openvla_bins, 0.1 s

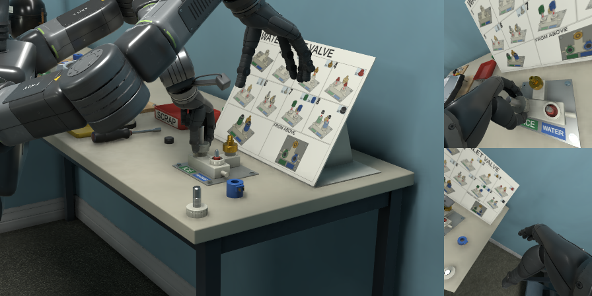R 82 -123 1285, -1 95 31, 85 -16 50, 96, tips 15 -12 123, 21 106 124, 4 106 125, -13 107 122, -28 104 102. L -49 -9 1658, -1 95 31, -36 29 -89, 34, tips 15 -22 124, 24 -71 125, 6 -71 125, -11 -43 56, -22 -42 51. Camera 564, 1 -95 -31

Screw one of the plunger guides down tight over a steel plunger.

128 128 128 128 128 128 255 128 128 128 128 128 128 128 128 128 128 128 128 128 128 128 128 130 128 128 128 128 52 128 128 128 128 128 128 128 128 128 128 128 128 128 128 128
